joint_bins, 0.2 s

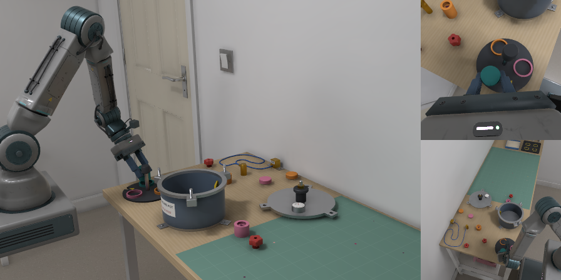R joints 2 33 33 133 102 -54 156, 446 55 51, 29 -49 -82, -87 -50 0, 39. Torso joints 486. Camera -119 -1379 645, 48 82 -31, 86 -51 -5

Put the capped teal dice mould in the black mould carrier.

127 134 125 128 121 129 134 82 128
